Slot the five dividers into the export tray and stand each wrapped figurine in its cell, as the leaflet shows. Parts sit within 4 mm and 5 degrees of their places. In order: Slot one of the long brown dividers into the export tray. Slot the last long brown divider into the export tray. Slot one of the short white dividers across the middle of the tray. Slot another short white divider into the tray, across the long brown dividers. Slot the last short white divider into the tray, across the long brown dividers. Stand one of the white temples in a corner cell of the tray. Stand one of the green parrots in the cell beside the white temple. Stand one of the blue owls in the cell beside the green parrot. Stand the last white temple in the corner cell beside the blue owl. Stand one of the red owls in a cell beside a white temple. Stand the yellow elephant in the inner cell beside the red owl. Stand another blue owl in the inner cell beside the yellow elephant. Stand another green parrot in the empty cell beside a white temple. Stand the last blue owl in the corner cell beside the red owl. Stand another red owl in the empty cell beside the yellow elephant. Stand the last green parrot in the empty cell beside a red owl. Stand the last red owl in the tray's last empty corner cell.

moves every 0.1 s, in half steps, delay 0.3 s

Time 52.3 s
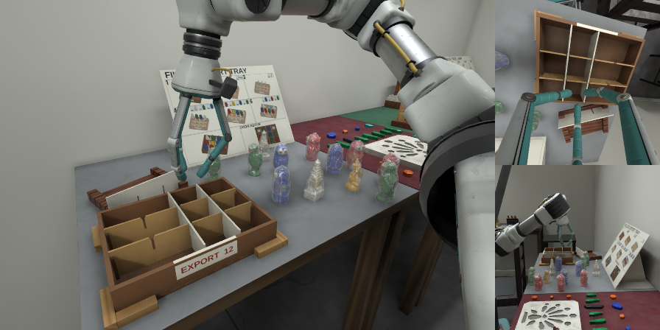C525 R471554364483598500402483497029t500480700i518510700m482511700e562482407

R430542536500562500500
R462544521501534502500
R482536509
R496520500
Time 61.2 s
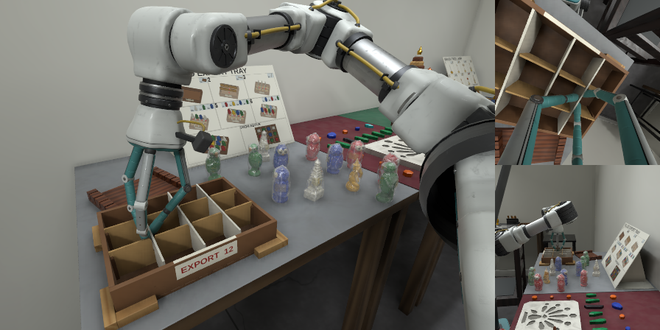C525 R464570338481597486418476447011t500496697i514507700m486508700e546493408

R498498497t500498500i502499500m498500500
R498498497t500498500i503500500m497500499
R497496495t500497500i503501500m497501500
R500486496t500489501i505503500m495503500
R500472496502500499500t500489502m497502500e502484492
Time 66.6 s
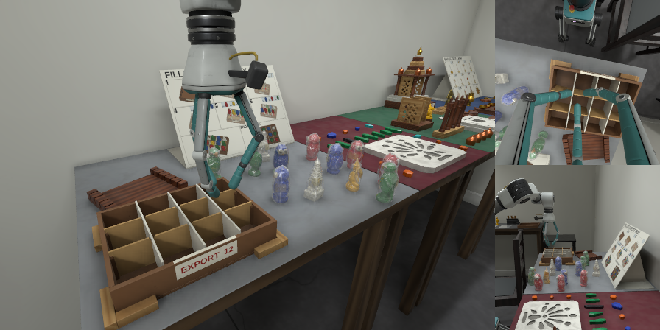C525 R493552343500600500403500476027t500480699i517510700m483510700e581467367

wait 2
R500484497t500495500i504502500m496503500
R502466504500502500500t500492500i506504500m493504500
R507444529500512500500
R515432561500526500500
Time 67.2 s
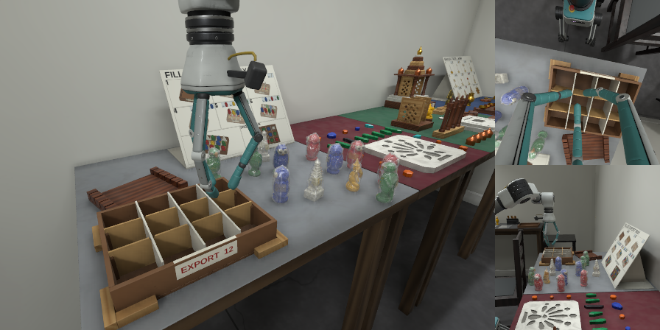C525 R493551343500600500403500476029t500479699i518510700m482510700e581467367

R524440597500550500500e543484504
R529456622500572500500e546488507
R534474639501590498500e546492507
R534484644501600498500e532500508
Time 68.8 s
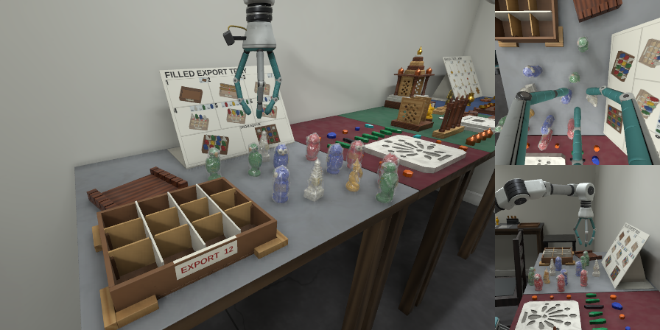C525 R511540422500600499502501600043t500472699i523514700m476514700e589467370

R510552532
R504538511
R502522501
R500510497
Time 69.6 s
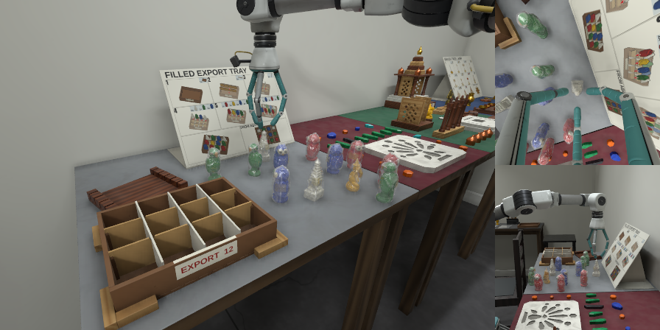C525 R515552439500600500531500595043t500472699i523514700m476514700e581479373

hold
hold
R501496496
R502496494
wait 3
R503514497
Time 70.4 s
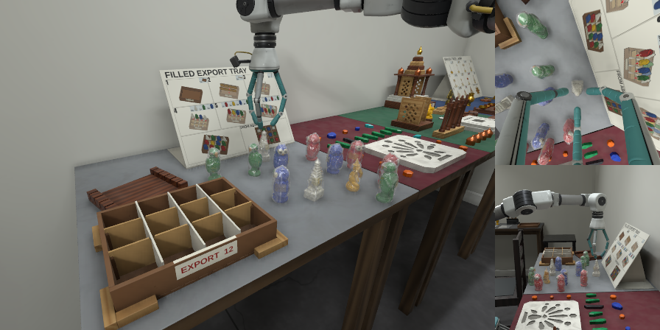C525 R515552439500600500531500595043t500472699i523514700m476514700e581479373

R504532495e498516506
R504556495e501522508
R503568497
R503564497
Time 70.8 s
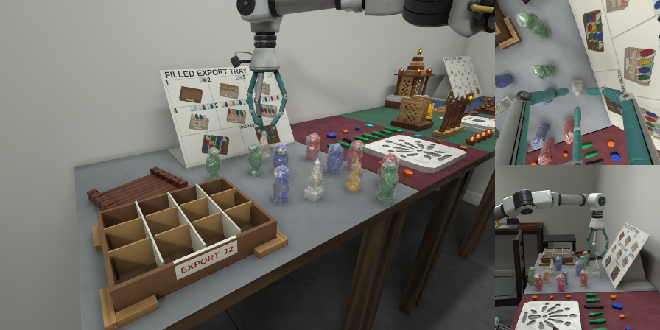C525 R515553439500600500531500595043t500472699i523514700m476514700e582480374

R501548496
R501524496
hold
hold
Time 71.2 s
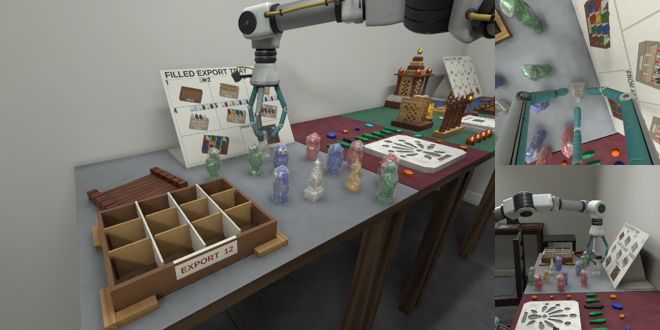C525 R516563439500600500531500595043t500472699i523514700m476514700e583482375

hold
hold
hold
Rt500504500i495497500m505497500
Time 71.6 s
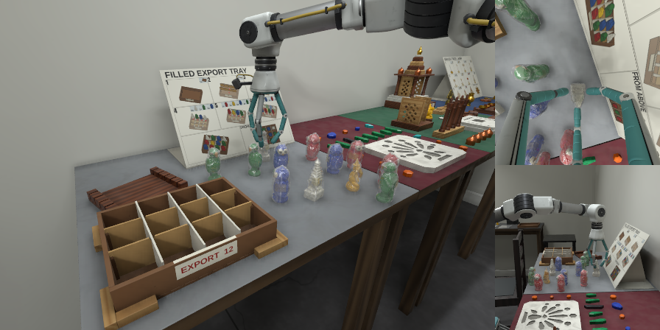C525 R516567439500600500531500595043t500472699i523514700m476514700e584483375

hold
Rt500504500i495497500m505497500
Rt500504501i495497500m505497500
Rt500504501i495497500m505497500
Rt500505500i495497500m505497500
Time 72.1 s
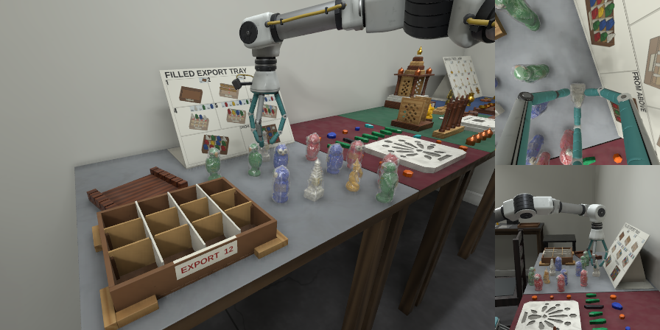C525 R516567439500600500531500595032t500476699i519511700m481511700e584484376

Rt500502499i499499499m505497499
Rt500506498i494496497m505497498
Rt500510497i488493495m510494496
hold
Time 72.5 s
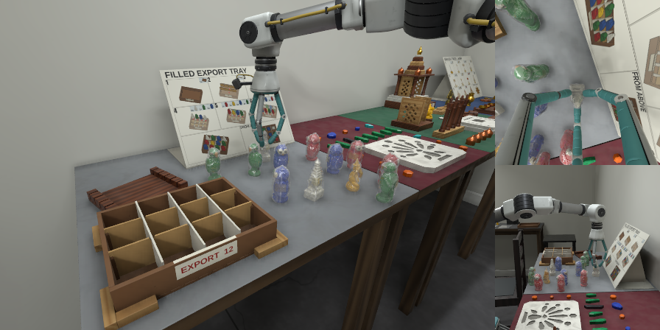C525 R516567439500600500531500595025t500480700i516510700m485509700e584483375

R500490497
R500474497
R495446491500496500500m510494496
R488412480500490500500e483472483
R475390461500478500500e478462479
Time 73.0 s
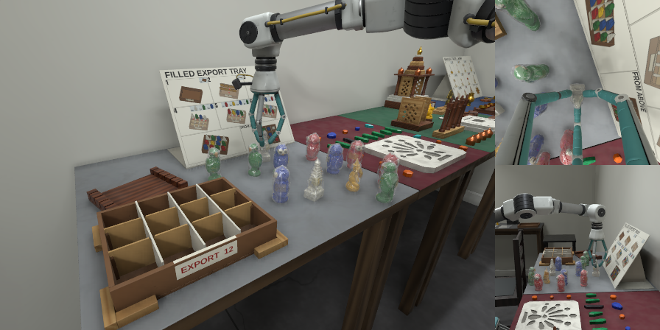C525 R516566439500600500531500595023t500481700i515509699m486509700e584484376

R458384437501462498500e474454471
R440396415500446500500e473456470
R429414398500434500500
R420436386500426500500
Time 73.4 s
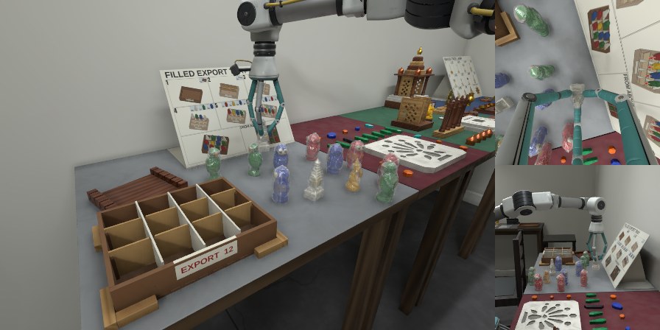C525 R514555437500600500526500596023t500481700i515509699m486509699e583479373

R414452381500422500500
R412464377500422500500e456484475
R411474372500422500500e452486471
R411482372500422500500e445494473
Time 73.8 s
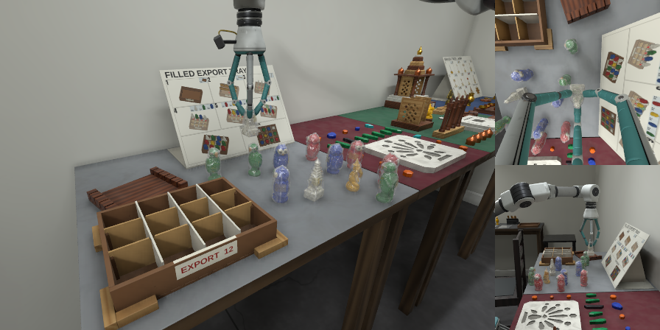C525 R503540422500600500492500600023t500481700i515509699m486509699e579471368

R411490372498420499500e443502469
R409494374498420499500e436510468
R411498372498420499500e431512464
R409498371500422500500e428514462
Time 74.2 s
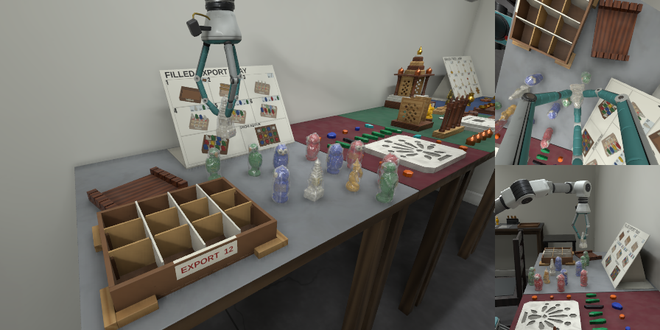C525 R486535399500600501444500583023t500481700i515509699m486509699e571467362

R411498372499422502500e423516458
R411500372499424502500e420520453
R409506374499424502500e418524446
R413520379500432500500e418532443
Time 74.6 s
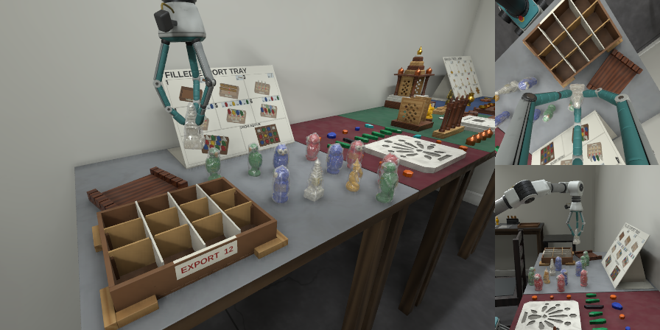C525 R471535378501600500413500549023t500481700i515509699m486509699e559468356

R418536386500446500500e420538443
R434552404500462500500e437538454
R454564434499476502500t500510497i488491496m512493496e455538476
R473560460t500509497i489492496m510494496
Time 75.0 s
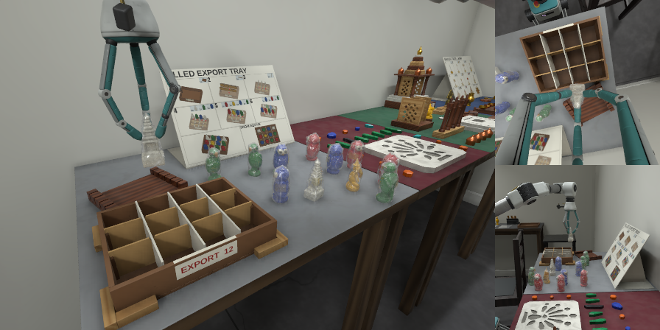C525 R456537358500600500400500509023t500481700i515509699m486509699e546472346

R490548481t500508498i490493497
R496530492502498501500
hold
R501506496
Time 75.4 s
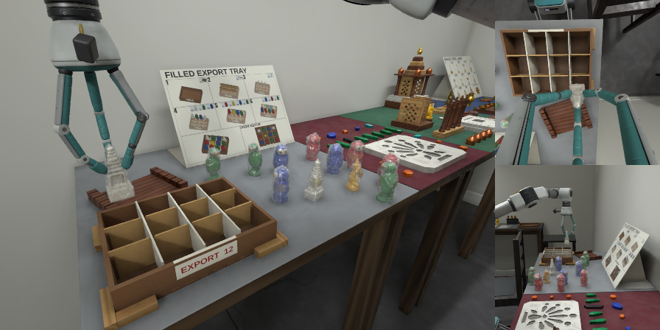C525 R448547347500600500400500495023t500481699i515509699m486509699e541477344

hold
hold
Ri488494496m508493497
hold
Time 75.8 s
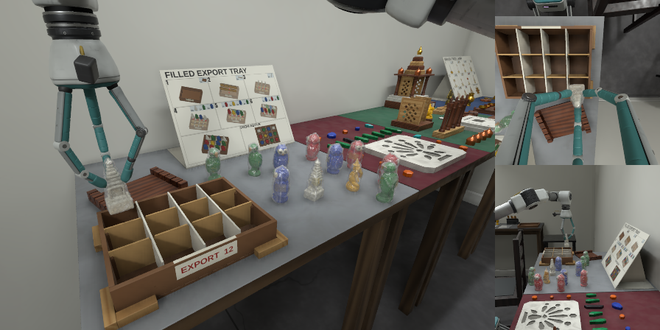C525 R448550347500600500400500494023t500481700i516509700m486509699e541478344

hold
hold
hold
R501498498
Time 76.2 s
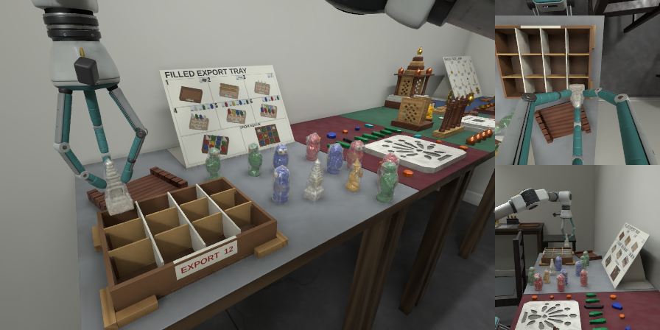C525 R448550347500600500400500494023t500481700i515509700m486508699e541478344

Ri490493496m510494496
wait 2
R500512497e495504496
R500528497498502499500
R498548496
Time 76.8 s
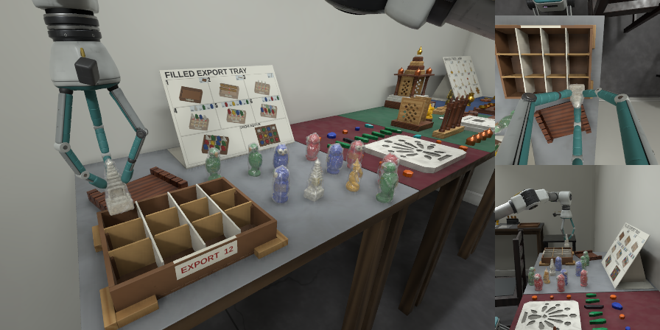C525 R448550347500600500400500494023t500481700i515509700m486508699e541478344

R498564496498504499500
R497564497
R500552497
R501536496
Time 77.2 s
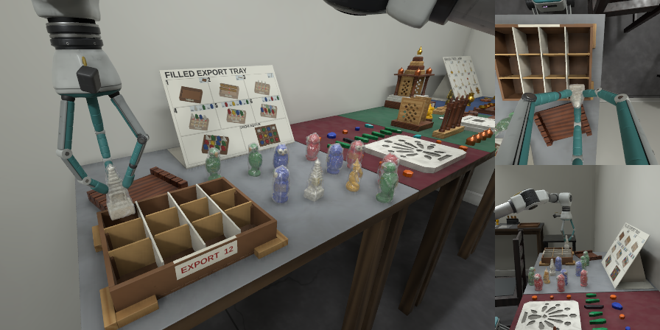C525 R448556347501600499400501495023t500481700i515509700m486508699e540481345

R503526497e492514501
R501514498
hold
Rt500510497i488493496m511493496
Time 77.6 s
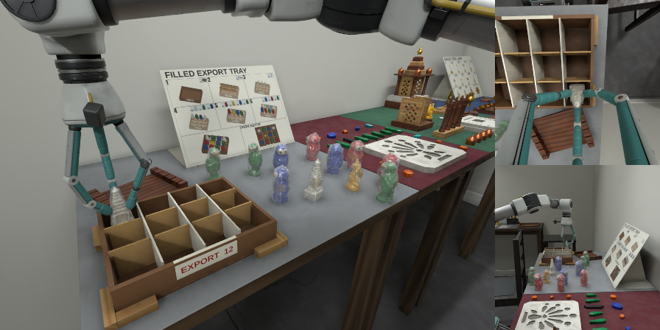C525 R448564347501600499400501496023t500481700i515509700m486508699e540484346

Rt500511497i487492496m512492496
Rt500512497i485491495m514492495
hold
Rt500506499i493495498m507496498
Rt500499500i500499500m500499500
R500500497i501500500m499500500
R500498497t500498500i501501500m498501500
Rt500498500i502501500m498501500
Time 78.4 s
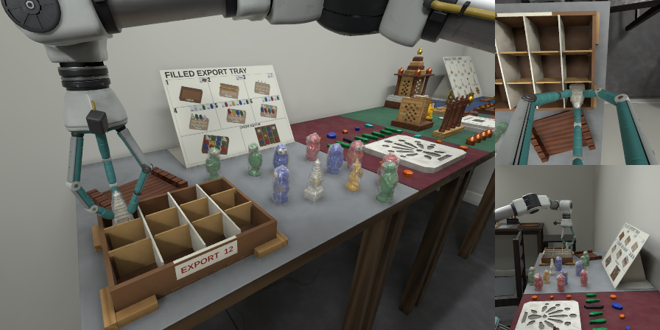C525 R448566347501600499400501496026t500479700i516510700m485509699e539484346

R501496496t500498500i502501500m498501500
R501486496t500495500i505503500m495503500
R501472496t500497500m495503500
R501446498
R502414501e500470482
R515398523500492500500e509464489
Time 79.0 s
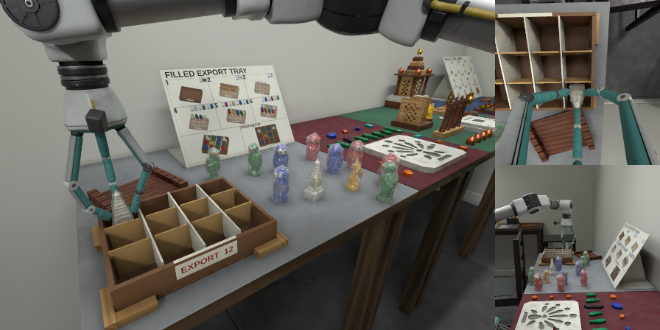C525 R448564347501600499400501496037t500474700i521513700m479512699e540483346

R534404553500478500500
R554426588500458500500
R568456615500434500500
R575478629500416500500e556512564
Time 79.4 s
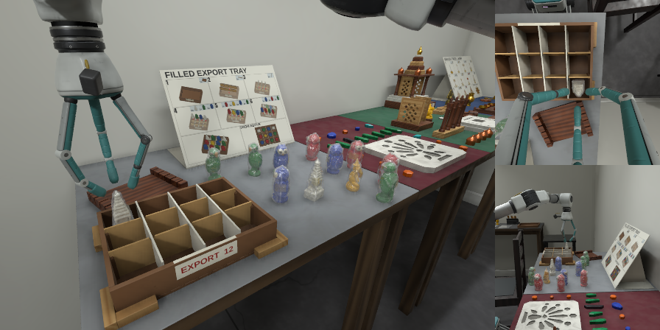C525 R449551349501600499400500494039t500474700i522513700m478513699e540479344

R578490631500408500500e556516561
R578494631502404501500
R578496631502404501500
R577502630503406500500
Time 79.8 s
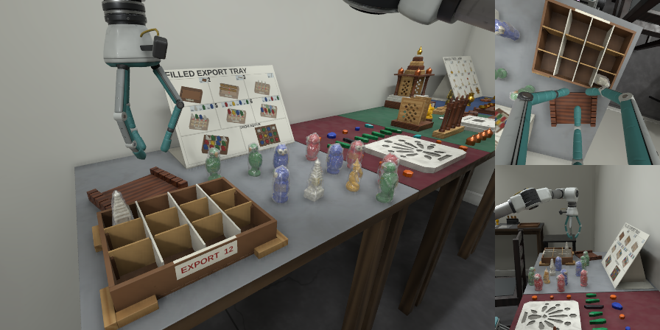C525 R461544371500600499412500452039t500474700i522513700m478513699e552477356

R575508626501412498500e536530538
R563520609501428498500
R549536582501450498500
R532544552503470500500
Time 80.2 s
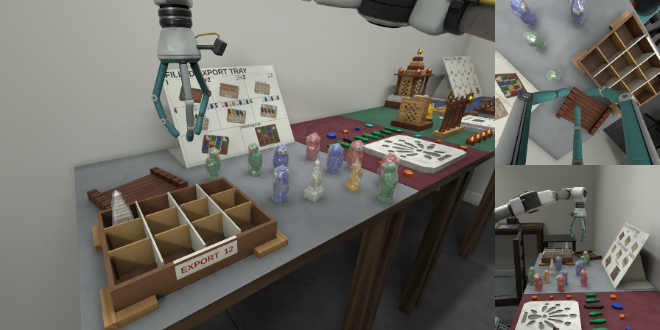C525 R474544393500600500450500414039t500474700i522513700m478513699e562482365

R517540527
R508530506
R501516498
R500506497500500500500
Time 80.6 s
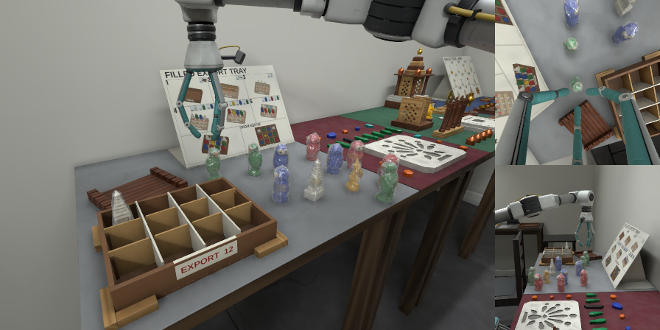C525 R481551405500600500471500404039t500474700i522513700m478513699e566486369

hold
hold
hold
R501512496t500495500i505502500m495503500
